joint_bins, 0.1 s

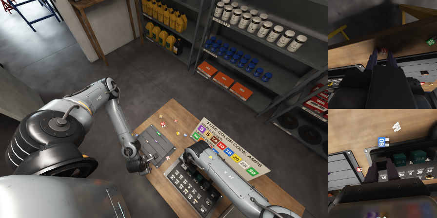R joints 73 -8 -121 78 -59 -10 -14, 353 63 72, -1 -1 -100, 19 -98 1, 27. L joints 38 50 -117 118 -8 -60 -81, 168 180 15, 19 -6 -98, 27 96 0, 30. Torso joints 738. Base. Camera 196 54 894, 27 40 -88, 84 -55 0

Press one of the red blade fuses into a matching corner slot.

128 128 128 128 128 128 128 0 128 128 128 128 128 128 128 80 128 128 128 128
